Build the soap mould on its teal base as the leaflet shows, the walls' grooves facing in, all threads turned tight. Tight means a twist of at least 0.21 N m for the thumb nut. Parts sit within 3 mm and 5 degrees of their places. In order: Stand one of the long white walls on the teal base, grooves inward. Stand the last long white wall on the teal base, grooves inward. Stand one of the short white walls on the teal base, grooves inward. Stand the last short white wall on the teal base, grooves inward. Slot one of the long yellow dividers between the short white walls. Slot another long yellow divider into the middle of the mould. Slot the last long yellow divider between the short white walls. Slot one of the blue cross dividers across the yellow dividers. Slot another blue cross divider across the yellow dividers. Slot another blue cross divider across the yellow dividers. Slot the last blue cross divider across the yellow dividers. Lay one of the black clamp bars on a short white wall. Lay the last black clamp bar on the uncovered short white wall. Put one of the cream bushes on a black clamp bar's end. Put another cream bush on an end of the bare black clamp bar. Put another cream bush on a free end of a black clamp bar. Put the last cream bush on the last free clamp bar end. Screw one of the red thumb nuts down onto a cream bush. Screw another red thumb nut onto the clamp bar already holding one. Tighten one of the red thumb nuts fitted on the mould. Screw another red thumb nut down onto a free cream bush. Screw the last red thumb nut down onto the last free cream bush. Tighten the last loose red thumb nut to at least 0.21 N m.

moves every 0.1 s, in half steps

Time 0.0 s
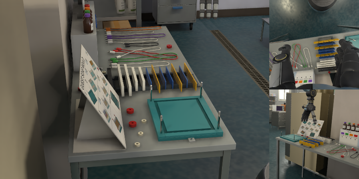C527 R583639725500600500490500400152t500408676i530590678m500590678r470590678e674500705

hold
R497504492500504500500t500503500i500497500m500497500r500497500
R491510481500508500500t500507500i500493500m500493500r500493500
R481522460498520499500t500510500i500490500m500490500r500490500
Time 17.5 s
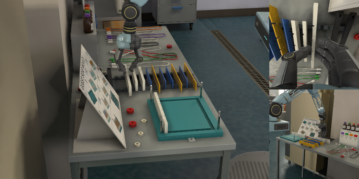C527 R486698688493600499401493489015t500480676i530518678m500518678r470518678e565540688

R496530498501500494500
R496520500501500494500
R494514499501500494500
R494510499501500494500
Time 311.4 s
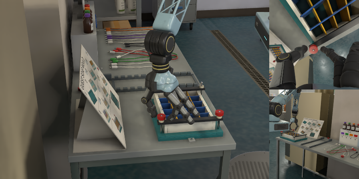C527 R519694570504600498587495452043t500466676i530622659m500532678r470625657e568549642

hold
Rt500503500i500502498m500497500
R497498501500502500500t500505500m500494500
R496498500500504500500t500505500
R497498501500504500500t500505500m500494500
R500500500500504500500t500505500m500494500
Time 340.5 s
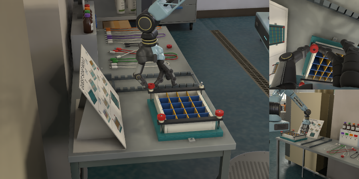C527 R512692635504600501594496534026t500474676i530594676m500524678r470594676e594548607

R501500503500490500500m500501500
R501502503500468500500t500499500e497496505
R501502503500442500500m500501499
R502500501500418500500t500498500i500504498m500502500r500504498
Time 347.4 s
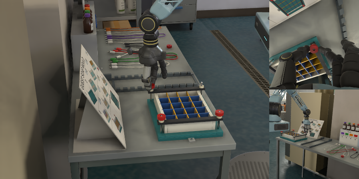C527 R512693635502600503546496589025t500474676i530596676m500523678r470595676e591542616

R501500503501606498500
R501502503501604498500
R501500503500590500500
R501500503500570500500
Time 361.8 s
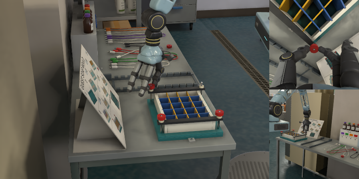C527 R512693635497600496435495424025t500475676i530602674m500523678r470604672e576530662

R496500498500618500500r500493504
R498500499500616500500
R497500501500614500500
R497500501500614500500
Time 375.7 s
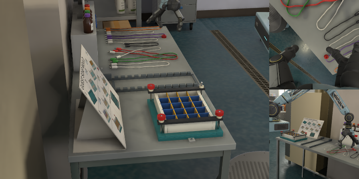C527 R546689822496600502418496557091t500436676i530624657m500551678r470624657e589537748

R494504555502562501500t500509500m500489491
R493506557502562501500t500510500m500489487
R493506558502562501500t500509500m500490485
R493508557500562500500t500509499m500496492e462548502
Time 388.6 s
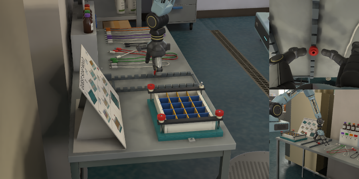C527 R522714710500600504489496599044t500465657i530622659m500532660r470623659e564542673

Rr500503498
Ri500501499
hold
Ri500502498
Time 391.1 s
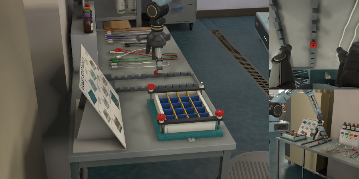C527 R522701710500600504489496599152t500410676i530622659m500590678r470625657e571534669

Rt500498499m500495502
Rt500510504m500493503
Rt500510504i500502498m500493503
Rt500510504m500493502
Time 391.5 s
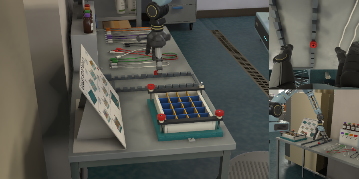C527 R522701710500600504489496599146t500415679i530621660m500585680r470627655e571534669

Rt500510503m500493502
Rt500510503i500502498m500493502
Rt500509503m500493502
Rt500508502m500493502
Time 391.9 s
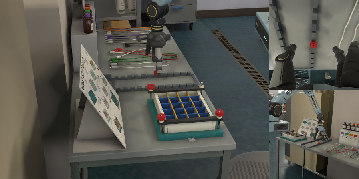C527 R522701710500600504489496599126t500426682i530619662m500576683r470627655e571534669

Ri500502498m500493502
Rt500504501m500493502
Rt500504501m500493502
Ri500502498m500493501
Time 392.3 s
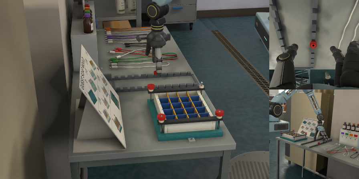C527 R522701710500600504489496599113t500431683i530617664m500568685r470627655e571534669

Rm500493501
R497502501502500496500i500503498m500493501
R494504499501500487500i500503498m500493501
R486508496502500472500t500501500m500493501e468550461
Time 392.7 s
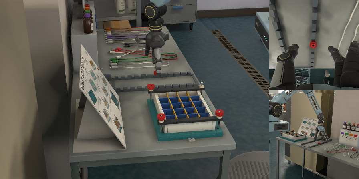C527 R521702710505600505489496599104t500432684i530618663m500560686r470627655e570536667

R481510498502500457500i500502498m500494501e452576466
R480510500503500446500m500495500e439598469
R481510502505502443500t500501500e435612478
R483510499506502445500i500502498
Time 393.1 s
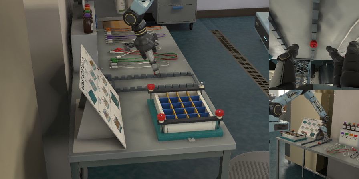C527 R518703709539592506489498599097t500433684i530616664m500554686r470627655e560553661

R487512500504500449500t500501500m500498500
R491512500502500457500t500502500i500503498m500498500
R493514501501500465500i500503498
R498518499500500476500t500502500m500498500
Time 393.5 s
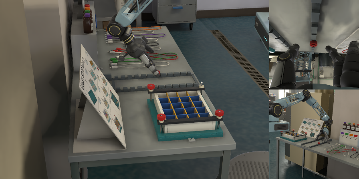C527 R517705709562578508489499599093t500435684i530617664m500552686r470627655e550572662

R504526500500500487500t500502500i500502498
R509526500t500502500i500502498
R508518502t500502500
R508512502t500503500i500503498
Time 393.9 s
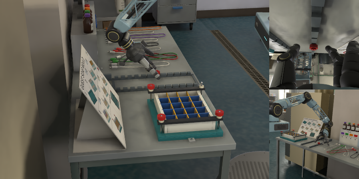C527 R518709709565575508489500599090t500437684i530615665m500551686r470627655e548579663

R510510502i500503498
R510510502t500503499
R508510502i500502498
R508510502t500503499i500502498
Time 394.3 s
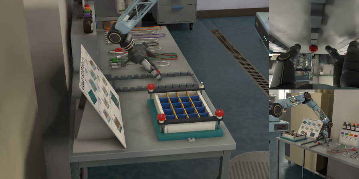C527 R520712710565575508489500599087t500441683i530616664m500551686r470627655e548579663

Rt500505500
Rt500505500i500503498
Rt500505500i500503498
Rt500504499
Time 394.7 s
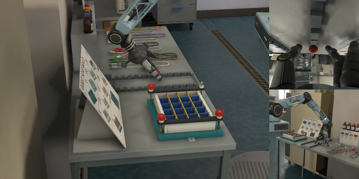C527 R521712710565575508489500599082t500445683i530617664m500551686r470627655e548579663

Rt500491495i500507493m500527494r500498502
Rt500491493m500529492
Rt500495494m500521493
Rt500503496m500503495
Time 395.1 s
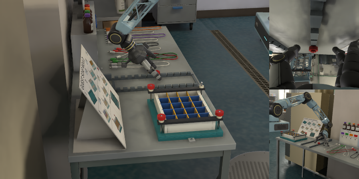C527 R521712710565575508489500599112t500440677i530619662m500576679r470625657e548579663

Rt500508498m500494498
Rt500510499m500491499
Rt500504500m500490500
Rt500500501m500489500
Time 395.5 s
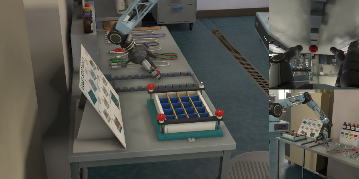C527 R521712710565575508489500599093t500448676i530619662m500565678r470625657e548579663

Rt500499500m500489500
Rt500501500m500488500
Rt500503499m500488500
Rt500506500m500488500
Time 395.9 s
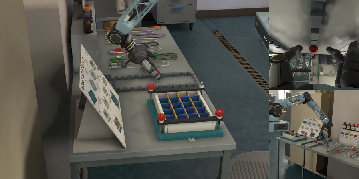C527 R521712710565575508489500599079t500449676i530619662m500551678r470625657e548579663

Rt500509500m500489500
Rt500511500m500489500
Rt500512500m500488500
Rt500512500m500488500
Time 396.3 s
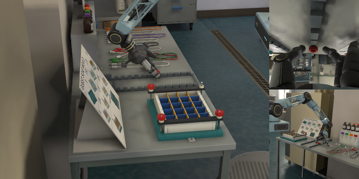C527 R521712710565575508489500599054t500460676i530619662m500537678r470625657e548579663

Rt500504499i500505495m500495499
Rt500501500i500506495m500499500
Rt500502500m500499500
Rt500503500m500496500
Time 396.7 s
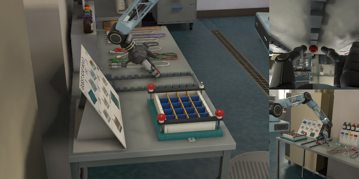C527 R521712710565575508489500599047t500464676i530622659m500534678r470625657e548579663

Rt500509498i500499501m500487497r500497503
Rt500502500i500501499m500499500r500500499
Rt500504499i500499500m500495499r500499500
Rt500498501i500502498m500505502r500502498
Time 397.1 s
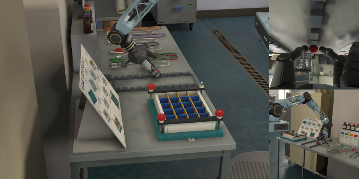C527 R521712710565575508489500599035t500469675i530621660m500527677r470623658e548579663

Ri500503497
hold
hold
Rt500506502i500503497m500495501r500501499
Rm500495501
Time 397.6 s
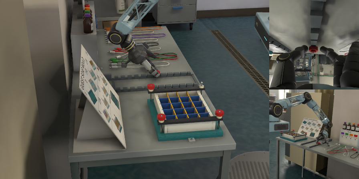C527 R521712710565575508489500599039t500468676i530622660m500530678r470625656e548579663

Rt500507501m500495500
Rt500509499i500503497m500494499
Rt500510499i500503497m500493499
Rt500511498
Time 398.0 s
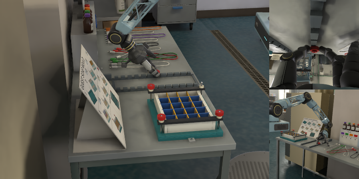C527 R521712710565575508489500599027t500475677i530620661m500526679r470626656e548579663

Rt500511498i500503497
Rt500512497i500503497
Rt500513496
Rt500514495i500503497
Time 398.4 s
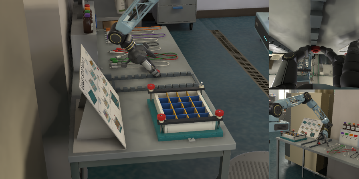C527 R521712710565575508489500599026t500479677i530618662m500529680r470626656e548579663

R500500500t500515494i500503497
hold
hold
R499496502
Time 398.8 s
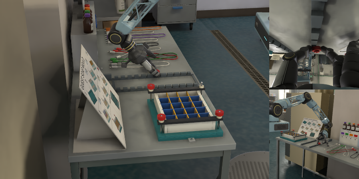C527 R521712709565575508489500599026t500483676i530616664m500532681r470626656e548579662

R499492502
R499484502
R502482501
R500478500
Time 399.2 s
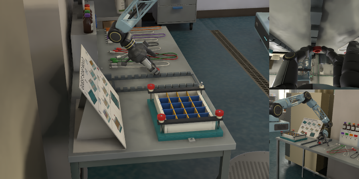C527 R520710710565576508489500599026t500485675i530616664m500534681r470626656e548577662

R501476498
R501482494498500508500
R504490486499500517500
R507494481498500532500
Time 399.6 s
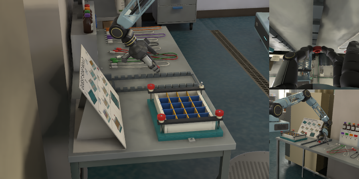C527 R521707708561579507489500599026t500485675i530616664m500534681r470626656e551571661

R509494476497500545500
R511492476492500554500
R511492476493498557500
R509494480493498557500
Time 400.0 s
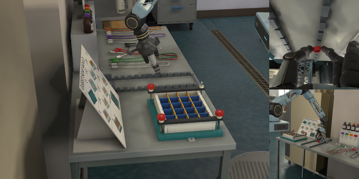C527 R522706704532595504488500599026t500485675i530616664m500534681r470626656e561551661

R509494480494500555500e558404536
R509494485496500547500e546426544
R508496488496500538500e534444551
R503500488496500531500e526454572
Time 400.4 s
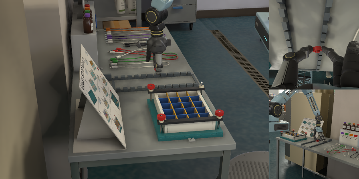C527 R523705700500600501488499599026t500485675i530616664m500534681r470626656e570535668

R503500493496500527500e521462592
R504498495496500522500e518470594
R504498495496500518500
R503500495498500514500
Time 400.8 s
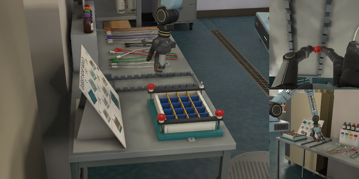C527 R523705699484599500488498599026t500485675i530616664m500534681r470626656e574529684

R504502497498500514500
R502500496498500514500
R504500497498500514500
R503498495498500514500
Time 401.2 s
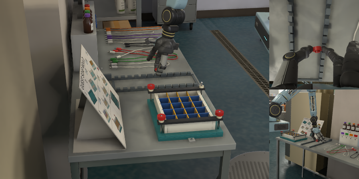C527 R523706698475597500488497599026t500485675i530616664m500534681r470626656e576528702

R503500495497500516500e515514609
R502500496496500518500
R503502495495500520500
R503500495496500522500e513534605
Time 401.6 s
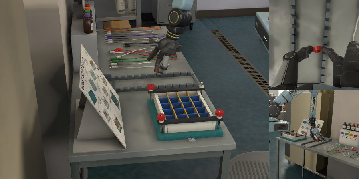C527 R524706697464593499488497599026t500485675i530616664m500534681r470626656e579532722

R503502493496500522500e508536587
R503504493494498526500e503542579
R506508492495498535500e494560583
R509512491492498545500e483582585
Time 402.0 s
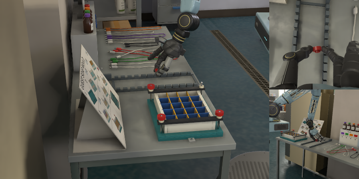C527 R524706696448585497488497599026t500485675i530616664m500534681r470626656e579539737

R510516489492500549500e468604578
R510522489491500547500e456610552
R509526491495500531500e460590530
R507526494498500514500e472560513
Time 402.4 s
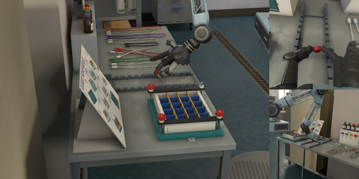C527 R525709694426567493489498599026t500485675i530616664m500534681r470626656e573557747

R504518500e486532507
R502510501499500502500e495514502
hold
hold
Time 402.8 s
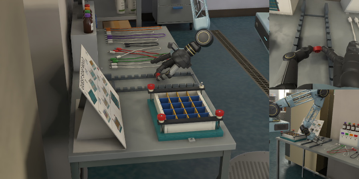C527 R525711694425566493489498599026t500485675i530616664m500534681r470626656e571562748

hold
hold
R500502500
R500504500
R500506500
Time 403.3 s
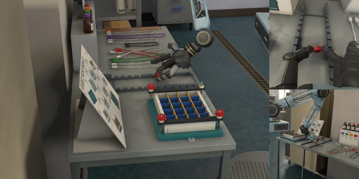C527 R525712694425566493489498599026t500485675i530616664m500534681r470626656e571562748

R500506500
R500506500
R500506500
R502506501
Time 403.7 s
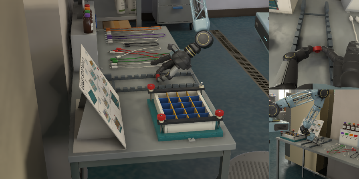C527 R525713694425566493489498599026t500485675i530616664m500534681r470626656e570563748

R502506501
R500506500
R500506500
R500506500
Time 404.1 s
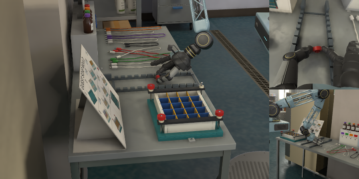C527 R525714694425566493489498599026t500485675i530616664m500534681r470626656e569565749

R500506500
R500500500
Rt500497501i500503497
Rt500496502
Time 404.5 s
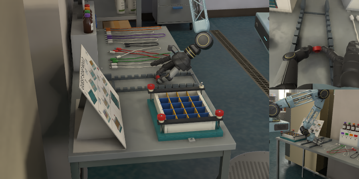C527 R525715694425566493489497599027t500482676i530615665m500532681r470626656e569565749

Rt500496502
Rt500500501i500504497
Rt500506499i500504497
Rt500501499m500503500
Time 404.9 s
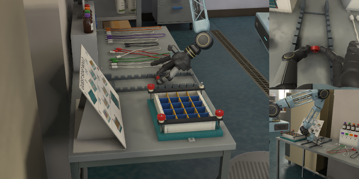C527 R525715694425566493489498599027t500478678i530616664m500528680r470626656e569565749

Rt500496498i500503497m500507501
Ri500503497m500507501
Rt500496498m500507501
Rt500491500i500503497m500506500
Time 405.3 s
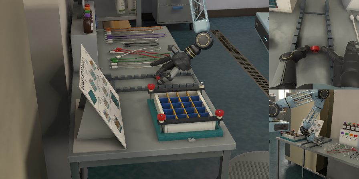C527 R525715694425566493489498599037t500474676i530614666m500535681r470626655e569565749

Rt500489501i500504497m500505499
Ri500504497m500504499
Ri500503497m500504499
Ri500503497m500506500
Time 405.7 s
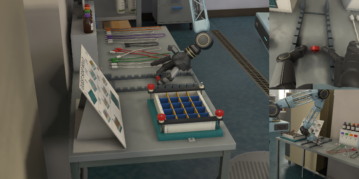C527 R525715694425566493489497599049t500465677i530614666m500537680r470626655e569565749

Ri500503497m500508500
Ri500504497m500509501
Ri500504497m500509501
Rm500509501
Ri500503497m500510500
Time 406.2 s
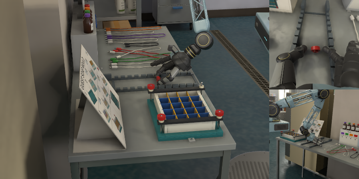C527 R525714693425566493489497599052t500464677i530615666m500540680r470626655e569565748

R498500504499500497500
R497500505501502489500
R495498506504502478500i500504497
R493496506506502463500i500504497m500508501
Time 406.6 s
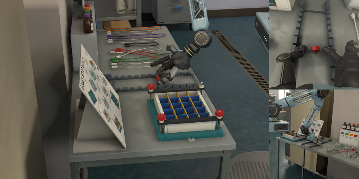C527 R525714693430571494489497599052t500464677i530612667m500540680r470626655e570560745

R494496504505502456500
R494496504505502456500i500503497e515416421
R495498502505502460500t500500501m500508501
R496498503505500465500t500499501m500509501
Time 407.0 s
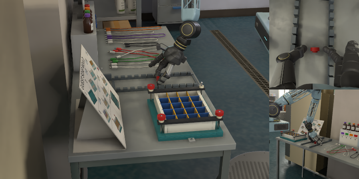C527 R524714694452588498489497599053t500464677i530612667m500540680r470626655e572543729

R496498503504500469500i500504497
R496500503504500473500t500499501i500504497
R496500503502502477500
R496502503503500479500
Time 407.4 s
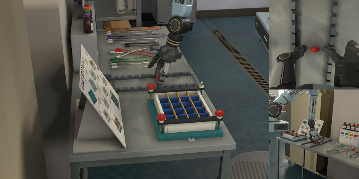C527 R524713694469595499489498599054t500463678i530612667m500541680r470626655e571536711

R496502503503500479500
R496502503505500480500t500501499
R497502501504502482500t500501498
R496502500504502482500t500502498
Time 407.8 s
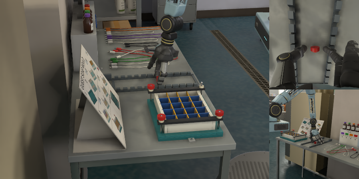C527 R524713693481598501489497599054t500464678i530612667m500542680r470626655e570534691

R495500502503500479500t500501499
R495500502503500475500t500499500e489526396
R495502502505500471500t500499501e485532414
R494502504505500469500
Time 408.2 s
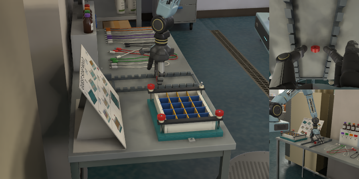C527 R523713693497600502489497599055t500464677i530612667m500542681r470626655e568538671

R494502504504500469500e479540450
R492504503505502460500e470552470
R491506505506502450500e457568489
R491506505507500448500m500506500e451582491
